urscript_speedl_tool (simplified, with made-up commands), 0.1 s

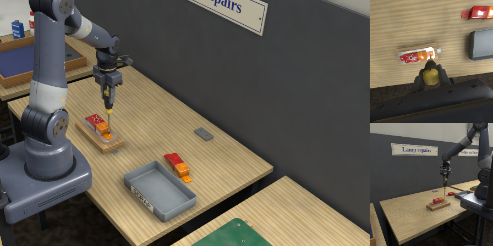R -217 903 1420, 0 100 1, 74 1 -67, 31. Base. Camera 1136, 4 57 82, 100 -8 0

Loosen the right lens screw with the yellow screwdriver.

speedl(in_tool([0.000, 0.000, 0.000, 0.00, 0.02, 2.14]), a=5)
rq_move(205)
set_base([0.000, 0.000, 0.00])
